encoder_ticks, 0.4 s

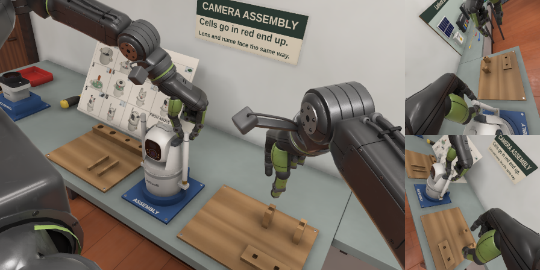R joints 98 60 -82 119 92 -65 14, 437 -160 237, 0 -1 -100, 68 73 0, 24, tips 15 20 125, 15 74 126, 6 44 74, -10 41 66, -21 39 59. L joints 121 41 -117 117 91 -42 29, 447 72 207, 0 0 -100, -67 74 0, 2, tips 15 -34 124, 16 -57 125, 7 -45 63, -10 -43 56, -22 -41 51. Torso joints 457. Base. Camera 26 -361 608, 61 56 -55, 71 -70 7
3166,2731,1110,3399,3095,1308,2205,24,15,20,125,15,74,126,6,44,74,-10,41,66,-21,39,59,3428,2520,721,3375,3084,1569,2382,2,15,-34,124,16,-57,125,7,-45,63,-10,-43,56,-22,-41,51,457,0,0,2048

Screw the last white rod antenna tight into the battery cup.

3167,2731,1111,3399,3097,1307,2205,24,15,20,125,15,75,126,6,44,75,-10,41,66,-21,39,59,3182,2532,1000,3210,3353,1368,1719,0,16,-47,119,18,-45,121,7,-45,63,-10,-43,55,-21,-41,51,456,0,0,2048
